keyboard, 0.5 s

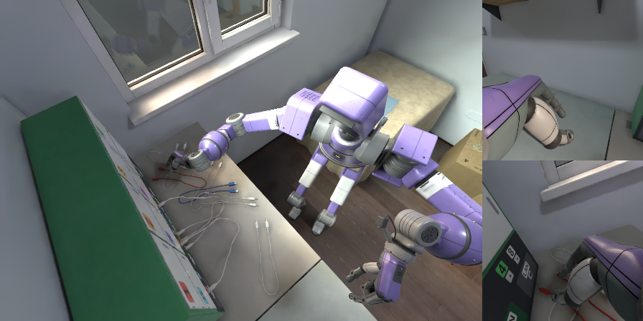R -404 886 548, -72 64 -26, -29 6 96, 12, tips 14 28 125, 15 66 125, 6 43 74, -10 40 66. L 239 704 46, -60 79 -9, 9 19 98, 13, tips 15 -27 124, 15 -67 125, 6 -44 74, -10 -40 66. Base. Camera 1006, -6 84 54, 100 7 0

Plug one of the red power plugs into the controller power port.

R> a49 f60 w10 i3 e7 j1
